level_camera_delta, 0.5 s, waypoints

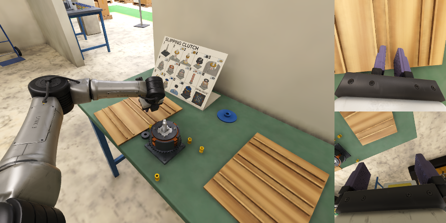R 320 177 109, 0 100 0, 51 0 -86, 94. L -87 491 603, -23 87 44, 88 0 47, 20. Base. Camera 569, 0 65 76, 100 0 0

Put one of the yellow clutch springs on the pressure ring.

R500500500 L497520506500476501501 B500500500
